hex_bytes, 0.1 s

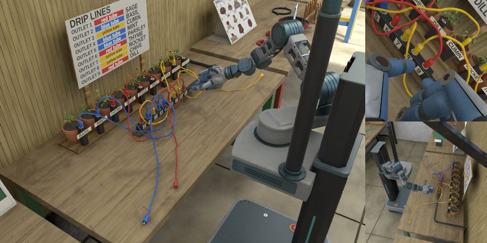R 61 832 1487, -86 46 22, 27 5 96, 20, tips 0 -38 157, -17 0 123, 0 1 149, 23 0 94. Base. Camera 916, -1 58 82, 100 1 0

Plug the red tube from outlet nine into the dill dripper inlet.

82074D7188927BD7AEE0880080E804800800800800800800800800800800800800
